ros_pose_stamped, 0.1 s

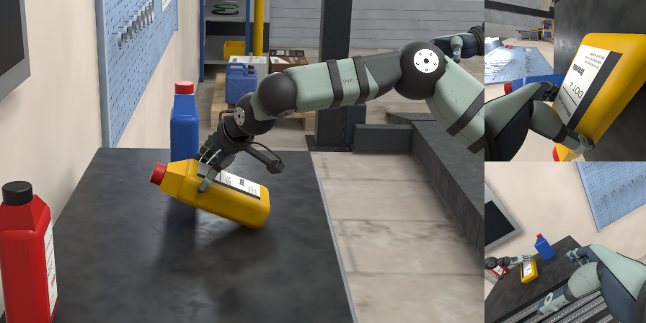R 489 -71 258, -17 94 -28, 98 15 -12, 81, tips 13 -10 103, 18 89 104, 3 90 105, -11 90 102. L 625 458 91, 42 42 -81, -69 73 2, 81, tips 16 9 103, 18 -98 97, 4 -98 100, -10 -98 97. Camera -295 1283 576, 66 -67 -34, -70 -71 2
right_pose: {position: {x: 0.4895, y: -0.0713, z: 0.2578}, orientation: {x: -0.549, y: -0.584, z: -0.354, w: 0.482}}
right_gripper: {position: 0.0806}
right_thumb: {thumb_x: 0.0125, thumb_y: -0.0103, thumb_z: 0.1033}
right_index: {index_x: 0.0178, index_y: 0.0890, index_z: 0.1043}
right_middle: {middle_x: 0.0033, middle_y: 0.0896, middle_z: 0.1053}
right_ring: {ring_x: -0.0106, ring_y: 0.0899, ring_z: 0.1022}
left_pose: {position: {x: 0.6246, y: 0.4578, z: 0.0914}, orientation: {x: -0.349, y: 0.884, z: 0.122, w: 0.286}}
left_gripper: {position: 0.0806}
left_thumb: {thumb_x: 0.0156, thumb_y: 0.0093, thumb_z: 0.1026}
left_index: {index_x: 0.0180, index_y: -0.0984, index_z: 0.0970}
left_middle: {middle_x: 0.0036, middle_y: -0.0976, middle_z: 0.0995}
left_ring: {ring_x: -0.0101, ring_y: -0.0976, ring_z: 0.0972}

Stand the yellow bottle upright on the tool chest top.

right_pose: {position: {x: 0.4897, y: -0.0704, z: 0.2575}, orientation: {x: -0.549, y: -0.584, z: -0.354, w: 0.482}}
left_pose: {position: {x: 0.6407, y: 0.4774, z: 0.1085}, orientation: {x: -0.330, y: 0.862, z: 0.145, w: 0.357}}
left_gripper: {position: 0.0795}
left_thumb: {thumb_x: 0.0121, thumb_y: -0.0259, thumb_z: 0.1037}
left_index: {index_x: 0.0173, index_y: -0.0797, index_z: 0.1027}
left_middle: {middle_x: 0.0035, middle_y: -0.0857, middle_z: 0.1015}
left_ring: {ring_x: -0.0103, ring_y: -0.0934, ring_z: 0.0988}
